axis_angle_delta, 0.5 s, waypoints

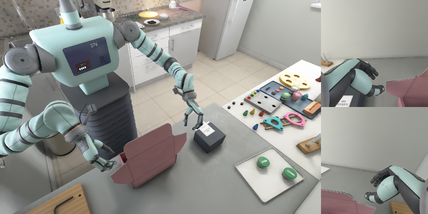R 505 -156 293, 29 52 -81, 91 -42 6, 25, tips 13 20 104, 18 58 106, 3 58 106. L 547 186 211, 20 -62 -76, -96 -28 -2, 26, tips 13 -20 104, 18 -59 105, 4 -59 105. Base. Camera 797 -199 775, -53 46 -71, 65 76 0

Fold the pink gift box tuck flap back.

right position: -2.3 5.6 1.9; rotation: -0.28 -0.83 0.49 13.6; thumb: 0.0 0.0 0.0; index: 0.0 0.0 0.0; middle: 0.0 0.0 0.0
left position: 0.0 0.0 0.0; gripper: 2.6; thumb: 0.0 0.0 0.0; index: 0.0 0.0 0.0; middle: 0.0 0.0 0.0
base: 0.0 0.0 0.0
